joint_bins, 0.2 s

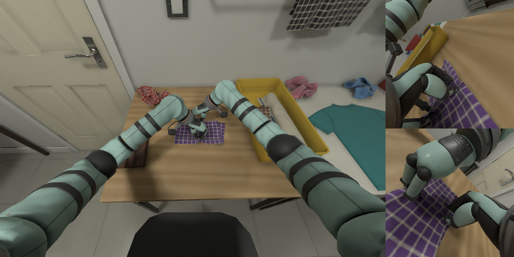R joints 61 18 -33 58 99 -89 -32, 570 -26 22, 0 0 -100, 3 100 0, 0, tips 14 35 103, 18 47 105, 5 46 104. L joints 52 17 -38 81 93 -90 -17, 483 -27 23, 0 0 -100, 4 100 0, 0, tips 14 -34 103, 18 -46 105, 3 -45 104. Torso joints 234. Base. Head 0 46. Camera 145 0 549, 59 0 -81, 0 -100 0

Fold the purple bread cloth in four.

130 130 128 133 131 124 134 0 128 128 128 128 128 128 128 128 128 131 131 128 132 132 124 134 1 128 128 128 128 128 128 128 128 128 128 128 128 128 128 128
